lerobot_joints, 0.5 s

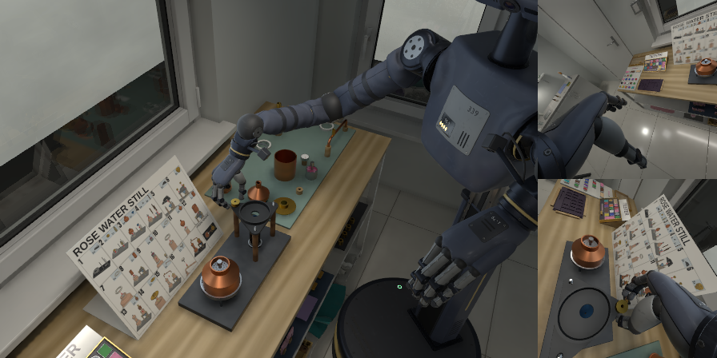R joints 30 33 -25 87 43 -72 10, 589 -255 174, -14 10 -99, 97 20 -12, 34, tips 15 22 124, 23 71 125, 6 71 125, -10 40 66, -21 39 59. L joints 49 78 -10 128 83 -99 40, 410 350 521, 0 0 -100, -100 0 0, 96, tips 15 12 123, 21 -106 124, 4 -106 125, -13 -107 122, -28 -104 102. Torso joints 800. Base. Camera 810 645 1077, -26 -70 -66, -94 33 2
{"right_j1.pos": 29.7, "right_j2.pos": 33.4, "right_j3.pos": -25.0, "right_j4.pos": 87.3, "right_j5.pos": 43.0, "right_j6.pos": -71.5, "right_j7.pos": 10.3, "right_grip.pos": 36, "right_thumb_x.pos": 15.1, "right_thumb_y.pos": 22.0, "right_thumb_z.pos": 124.5, "right_index_x.pos": 23.4, "right_index_y.pos": 70.9, "right_index_z.pos": 125.1, "right_middle_x.pos": 6.2, "right_middle_y.pos": 71.4, "right_middle_z.pos": 125.3, "right_ring_x.pos": -9.8, "right_ring_y.pos": 40.3, "right_ring_z.pos": 65.9, "right_little_x.pos": -21.1, "right_little_y.pos": 39.1, "right_little_z.pos": 59.5, "left_j1.pos": 49.5, "left_j2.pos": 78.4, "left_j3.pos": -10.2, "left_j4.pos": 128.2, "left_j5.pos": 82.7, "left_j6.pos": -99.0, "left_j7.pos": 40.2, "left_grip.pos": 100, "left_thumb_x.pos": 15.0, "left_thumb_y.pos": 12.0, "left_thumb_z.pos": 123.1, "left_index_x.pos": 21.1, "left_index_y.pos": -105.7, "left_index_z.pos": 124.2, "left_middle_x.pos": 4.0, "left_middle_y.pos": -106.2, "left_middle_z.pos": 125.3, "left_ring_x.pos": -12.5, "left_ring_y.pos": -106.9, "left_ring_z.pos": 121.5, "left_little_x.pos": -28.1, "left_little_y.pos": -104.4, "left_little_z.pos": 102.2, "t1.pos": 800.3, "forward.pos": 0.0, "left.pos": 0.0, "turn_left.pos": 0.0}

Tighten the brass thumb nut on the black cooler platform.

{"right_j1.pos": 25.5, "right_j2.pos": 34.5, "right_j3.pos": -25.9, "right_j4.pos": 93.5, "right_j5.pos": 35.1, "right_j6.pos": -67.0, "right_j7.pos": 13.0, "right_grip.pos": 35, "right_thumb_x.pos": 14.3, "right_thumb_y.pos": 22.0, "right_thumb_z.pos": 124.4, "right_index_x.pos": 23.9, "right_index_y.pos": 71.1, "right_index_z.pos": 125.0, "right_middle_x.pos": 6.2, "right_middle_y.pos": 71.3, "right_middle_z.pos": 125.3, "right_ring_x.pos": -9.8, "right_ring_y.pos": 40.4, "right_ring_z.pos": 65.9, "right_little_x.pos": -20.9, "right_little_y.pos": 39.1, "right_little_z.pos": 59.5, "left_j1.pos": 49.3, "left_j2.pos": 78.6, "left_j3.pos": -10.1, "left_j4.pos": 128.1, "left_j5.pos": 82.7, "left_j6.pos": -98.9, "left_j7.pos": 40.1, "left_grip.pos": 100, "left_thumb_x.pos": 15.0, "left_thumb_y.pos": 12.0, "left_thumb_z.pos": 123.1, "left_index_x.pos": 21.1, "left_index_y.pos": -105.7, "left_index_z.pos": 124.2, "left_middle_x.pos": 4.0, "left_middle_y.pos": -106.2, "left_middle_z.pos": 125.3, "left_ring_x.pos": -12.5, "left_ring_y.pos": -106.9, "left_ring_z.pos": 121.5, "left_little_x.pos": -28.1, "left_little_y.pos": -104.4, "left_little_z.pos": 102.2, "t1.pos": 800.3, "forward.pos": 0.1, "left.pos": 0.0, "turn_left.pos": 0.0}
